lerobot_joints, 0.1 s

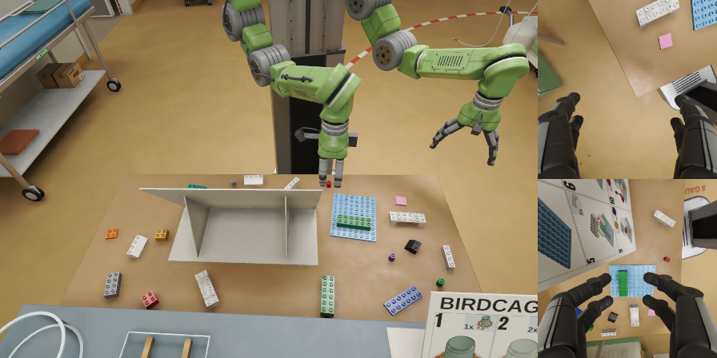R joints -24 -11 62 60 124 143 -17, 467 -23 192, 1 1 -100, -96 27 0, 44, tips 18 -29 146, 18 30 146, -18 30 146, -18 -29 146. L joints 28 -24 61 74 124 143 149, 397 368 163, 0 0 -100, -59 -80 0, 126, tips 18 74 147, 18 -74 147, -18 -74 147, -18 74 147. Torso joints 761. Base. Camera 1034 -189 802, -68 0 -73, 8 99 -7
{"right_j1.pos": -23.9, "right_j2.pos": -10.9, "right_j3.pos": 62.4, "right_j4.pos": 60.0, "right_j5.pos": 124.0, "right_j6.pos": 143.5, "right_j7.pos": -16.6, "right_grip.pos": 35, "right_thumb_x.pos": 18.5, "right_thumb_y.pos": -29.4, "right_thumb_z.pos": 146.3, "right_index_x.pos": 18.4, "right_index_y.pos": 30.4, "right_index_z.pos": 146.3, "right_middle_x.pos": -18.4, "right_middle_y.pos": 29.9, "right_middle_z.pos": 146.3, "right_ring_x.pos": -18.4, "right_ring_y.pos": -29.4, "right_ring_z.pos": 146.2, "left_j1.pos": 28.4, "left_j2.pos": -24.4, "left_j3.pos": 61.3, "left_j4.pos": 73.7, "left_j5.pos": 123.7, "left_j6.pos": 143.4, "left_j7.pos": 148.7, "left_grip.pos": 100, "left_thumb_x.pos": 18.4, "left_thumb_y.pos": 74.0, "left_thumb_z.pos": 146.6, "left_index_x.pos": 18.4, "left_index_y.pos": -74.1, "left_index_z.pos": 146.5, "left_middle_x.pos": -18.4, "left_middle_y.pos": -74.1, "left_middle_z.pos": 146.5, "left_ring_x.pos": -18.4, "left_ring_y.pos": 74.1, "left_ring_z.pos": 146.5, "t1.pos": 761.0, "forward.pos": 0.0, "left.pos": 0.0, "turn_left.pos": 0.0}

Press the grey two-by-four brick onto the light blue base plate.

{"right_j1.pos": -18.1, "right_j2.pos": -18.4, "right_j3.pos": 76.7, "right_j4.pos": 56.3, "right_j5.pos": 116.3, "right_j6.pos": 152.7, "right_j7.pos": -30.0, "right_grip.pos": 35, "right_thumb_x.pos": 18.5, "right_thumb_y.pos": -29.5, "right_thumb_z.pos": 146.2, "right_index_x.pos": 18.4, "right_index_y.pos": 30.2, "right_index_z.pos": 146.3, "right_middle_x.pos": -18.4, "right_middle_y.pos": 29.7, "right_middle_z.pos": 146.2, "right_ring_x.pos": -18.4, "right_ring_y.pos": -29.1, "right_ring_z.pos": 146.1, "left_j1.pos": 28.3, "left_j2.pos": -24.4, "left_j3.pos": 61.3, "left_j4.pos": 73.8, "left_j5.pos": 123.7, "left_j6.pos": 143.4, "left_j7.pos": 148.8, "left_grip.pos": 100, "left_thumb_x.pos": 18.4, "left_thumb_y.pos": 74.0, "left_thumb_z.pos": 146.6, "left_index_x.pos": 18.4, "left_index_y.pos": -74.1, "left_index_z.pos": 146.5, "left_middle_x.pos": -18.4, "left_middle_y.pos": -74.1, "left_middle_z.pos": 146.5, "left_ring_x.pos": -18.4, "left_ring_y.pos": 74.1, "left_ring_z.pos": 146.5, "t1.pos": 761.0, "forward.pos": 0.3, "left.pos": 0.2, "turn_left.pos": 0.0}
